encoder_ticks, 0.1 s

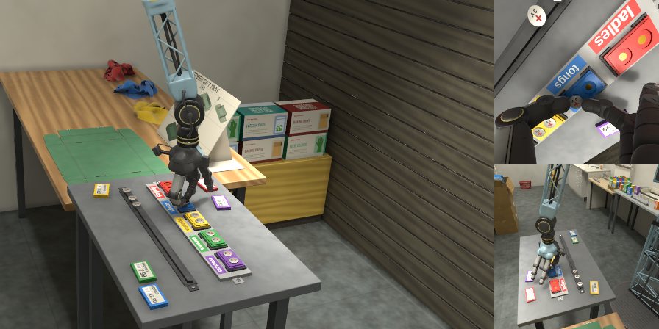R joints 19 74 -4 89 16 17 -63, 691 -250 34, 3 1 -100, 89 45 3, 17, tips 0 -22 158, 30 115 166, 0 18 160, -30 110 168. Torso joints 878. Camera -317 -1491 846, 65 65 -39, 73 -68 10
2269,2888,2007,3055,2235,2242,1331,17,0,-22,158,30,115,166,0,18,160,-30,110,168,878

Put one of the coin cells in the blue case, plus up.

2270,2891,2007,3054,2235,2240,1330,2,0,-20,157,30,117,164,0,15,159,-30,111,167,878
